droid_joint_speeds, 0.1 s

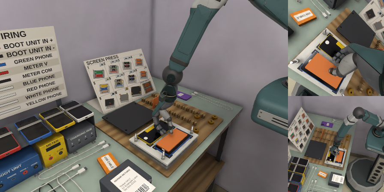R joints -35 46 114 14 29, 394 266 78, -53 -1 -85, 84 12 -53, 28, tips 15 25 124, 24 68 125, 7 69 125. Torso joints 742. Base. Camera -31 735 563, 69 -56 -46, -63 -78 1

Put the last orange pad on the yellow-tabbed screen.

[-0.16, 0.01, -0.03, 0.02, 0.15, 0.71, 0.000, 0.000, 0.000, 0.000, 0.000, 0.000, 0.000, 0.000, 0.000, 0.000, 0.000, 0.000, 0.00]
